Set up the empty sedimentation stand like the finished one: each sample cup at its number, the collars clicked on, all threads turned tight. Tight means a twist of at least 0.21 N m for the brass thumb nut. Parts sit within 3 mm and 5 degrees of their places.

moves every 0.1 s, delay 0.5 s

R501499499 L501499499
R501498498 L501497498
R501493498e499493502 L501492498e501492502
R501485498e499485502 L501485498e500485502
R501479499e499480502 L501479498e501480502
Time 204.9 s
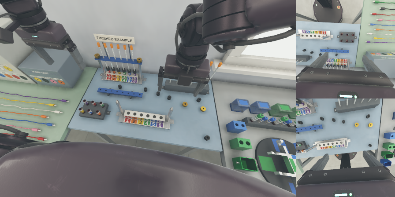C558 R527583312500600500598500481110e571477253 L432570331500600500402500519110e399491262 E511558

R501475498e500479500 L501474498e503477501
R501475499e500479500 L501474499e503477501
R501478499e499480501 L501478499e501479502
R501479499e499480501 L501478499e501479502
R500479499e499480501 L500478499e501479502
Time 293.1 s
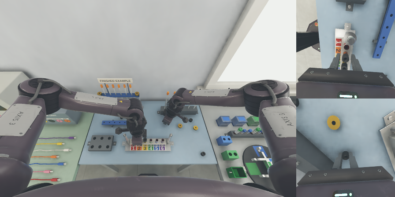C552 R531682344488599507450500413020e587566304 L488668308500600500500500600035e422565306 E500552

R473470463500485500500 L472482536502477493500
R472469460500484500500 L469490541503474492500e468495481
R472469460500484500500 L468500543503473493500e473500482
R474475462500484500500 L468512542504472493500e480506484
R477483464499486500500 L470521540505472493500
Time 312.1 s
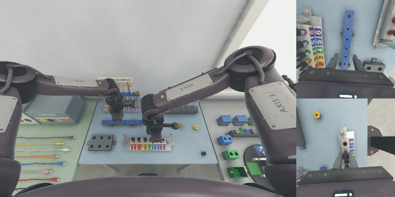C552 R515657308514599500500500400021e565546312 L459668341500600500500500400046e414552304 E500552

R501506499
R501504498
hold
hold
hold
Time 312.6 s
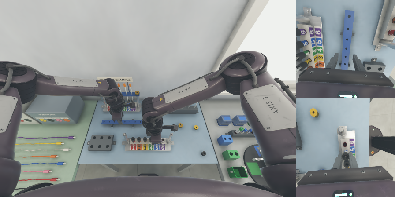C552 R515663308514599500500500400021e564550312 L459668341500600500500500400046e414552304 E500552

R501503500
R501507500
R501510499
R502513499
R502513499
R502511499
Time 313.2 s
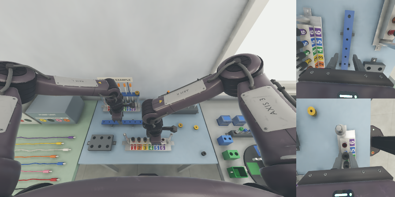C552 R515665308514599500500500400021e563551312 L459668341500600500500500400046e414552305 E500552

R502504499
R501498499
R501491499
R501486498
R501488498
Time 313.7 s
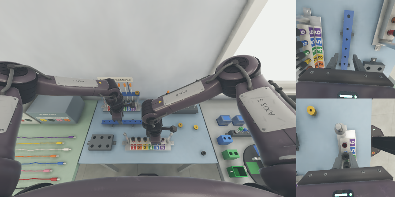C552 R515666309514599500500500400021e563552313 L459668342500600500500500400046e414552306 E500552

R501493498
hold
hold
hold
hold
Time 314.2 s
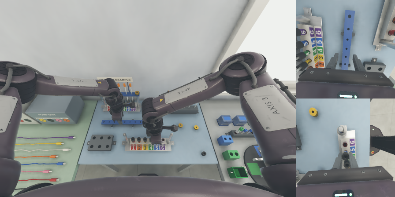C552 R515662308514599500500500400021e564549312 L459668341500600500500500400046e414551304 E500552

R500502499
R500504499
R501507499
R501509499
R501508499
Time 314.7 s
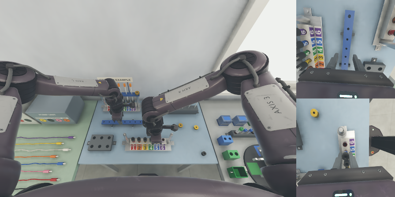C552 R515662308514599500500500400021e564549312 L459668341500600500500500400046e414551304 E500552

R501505499500500500514
hold
hold
hold
hold
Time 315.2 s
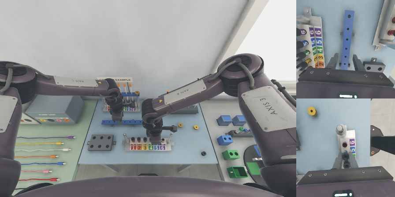C552 R515665308514599500500500400021e563551312 L459668341500600500500500400046e414551304 E500552

R500495499
R501490499500500500503
R502483497
R504476493
R510474484500500499500
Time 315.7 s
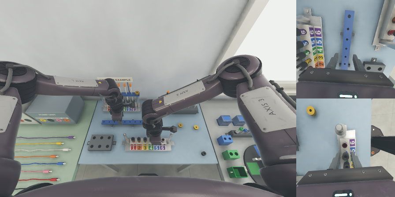C552 R515666308514599500500500400035e563552312 L459668341500600500500500400046e414551304 E500552

R517475475500500498500
R527482468500500497500
R536489466500500496500e518491496
R546495471500500496500e526492494
R552500479500500496500e536495491
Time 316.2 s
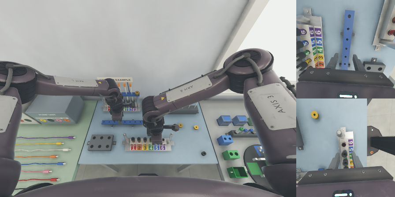C552 R516658306514599500500500400038e566547312 L459668341500600500500500400046e414551304 E500552

R557504486500500496500e540496487
R560506491500500496500
R559510497500500496500e551507475
R555516500500500496500e555518468
R551522504500500496500e550527465
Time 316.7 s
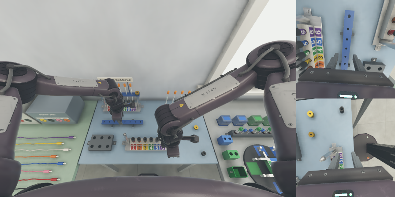C552 R538652290521598500500500400038e580542309 L459669341500600500500500400046e414552305 E500552

R546526508500500496500e542528465
R536526509500500497500e528525471
R526523507500500497500e518521480 L499500499500500499500
R514516504e508514490
R505508501e503505497
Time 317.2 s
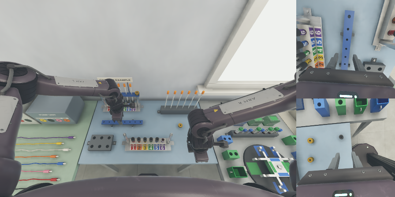C552 R568659290527596500500500400038e607547294 L459668341500600500500500400046e414552305 E500552

hold
R499500499
hold
L500499499
hold
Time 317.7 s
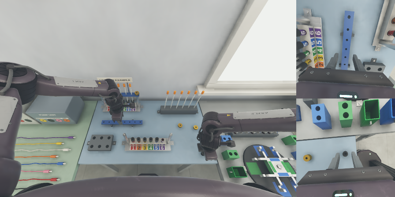C552 R581670293531595500500500400038e616557283 L459669341500600500500500400046e413552305 E500552

hold
R498499499
R497499499
hold
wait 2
R499505499
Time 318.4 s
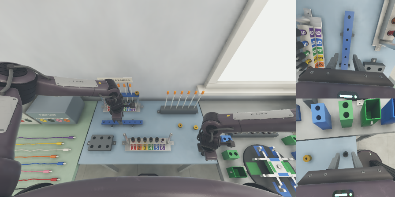C552 R581670293531595500500500400038e616557284 L459669341500600500500500400046e413552305 E500552

R499511499e499510500
R500518499e499516498
R500521500e498518498
R500516500e499515497
R500509499500500500475e499509498
Re500505498
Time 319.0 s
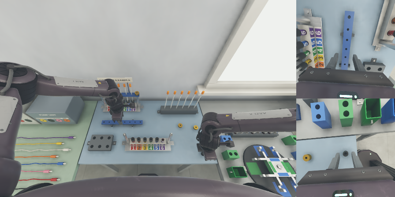C552 R580672293531595500500500400038e615559284 L459669341500600500500500400046e413552305 E500552

hold
hold
hold
hold
hold
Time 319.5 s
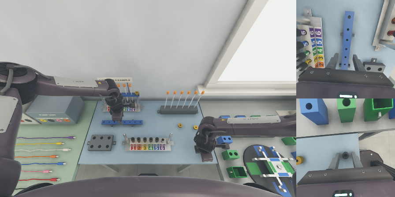C552 R581680293531595500500499400038e615566283 L459669341500600500500500400046e413552304 E500552

hold
R499499499
R495497498500500500490
R490493497
R480488496
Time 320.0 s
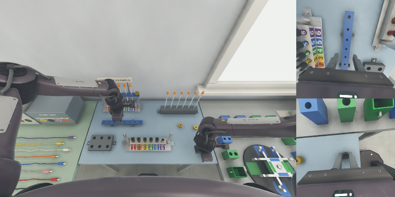C552 R580680293531595500500500400021e615566282 L459669341500600500500500400046e413552305 E500552

R468483494
R455479491e466500534
R448476490e449488547
R445475490e437477550
R446475490e429472542
R447476492500500500500e428466532
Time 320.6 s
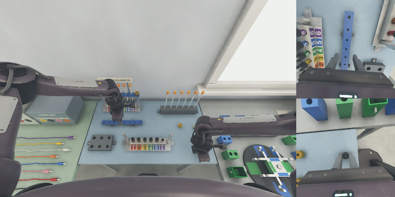C552 R574676292531595500500500400020e613567285 L459669341500600500500500400046e413552305 E500552

R449477496e431462521
R453478507e446470510
R459481519e460474502
R470488531e477479500
R482496538e489490499
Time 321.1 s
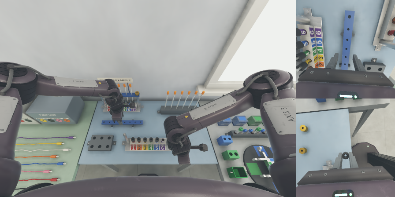C552 R543662287531595500500500400020e577555309 L459669341500600500500500400046e414552304 E500552

R493502536
R500508528
R502508516
R502506506
hold
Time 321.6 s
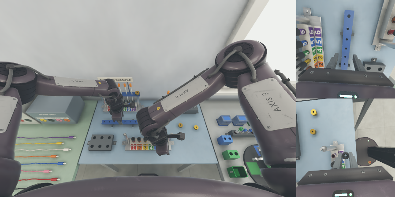C552 R524654300531595500500500400020e558542312 L459669341500600500500500400046e414552305 E500552

hold
hold
hold
hold
hold
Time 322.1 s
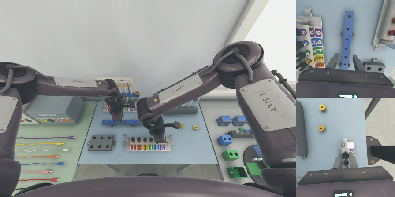C552 R523658308531595500500499400020e557543312 L459669341500600500500500400046e414552304 E500552

R502500499
hold
hold
hold
hold
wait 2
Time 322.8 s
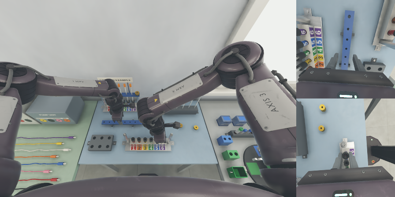C552 R524658308531595500500500400020e558543312 L459669341500600500500500400046e414552304 E500552

R501502499
R501506499
R500510499
R500512499
R500511499
R500509499
R501506498
R501503499
R501501499
